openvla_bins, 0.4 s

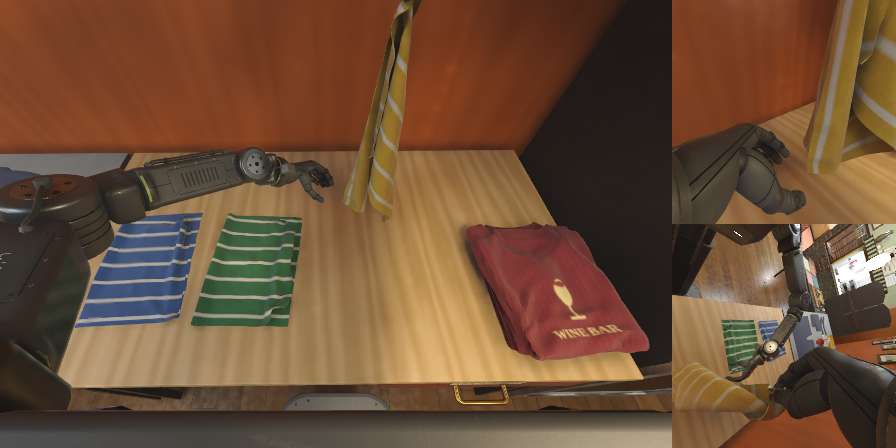R 97 -307 363, 0 20 98, -90 43 -9, 0, tips 13 40 102, 18 47 105, 3 46 104, -11 42 103, -23 43 92. L -28 -83 696, 60 62 50, -35 77 -54, 43, tips 12 -12 105, 18 -67 105, 3 -67 105, -11 -68 102, -23 -69 92. Base. Head 0 54. Camera 1479, 0 -58 -82

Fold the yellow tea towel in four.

128 128 128 128 128 128 0 128 128 128 128 128 128 128 128 128 128 128 128 128 128 128 133 130 134 125 130 123 139 128 128 128 128 127 128 128 128 128 128 128 128 128 128 128 128 128 128 128 128
